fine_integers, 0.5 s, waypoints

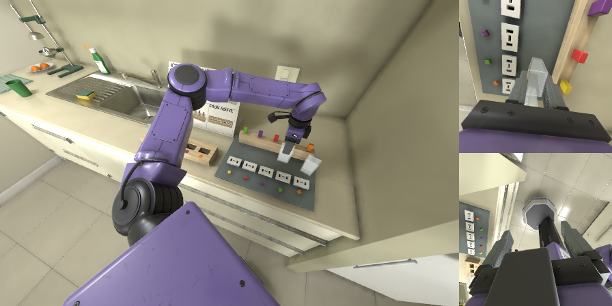R 328 -234 319, 0 0 -100, -57 -82 0, 94. L 549 190 118, 0 0 -100, 91 41 0, 31. Head 46 50. Camera 104 55 567, 44 47 -77, 72 -69 0
32817,-23354,31894,-29929,9409,38,9400,54870,18996,11831,17102,26284,0,3099,8090,8720

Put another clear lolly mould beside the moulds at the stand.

32746,-23249,31936,-29936,9410,18,9400,42941,35691,13758,17121,26331,-35,2700,8086,8720
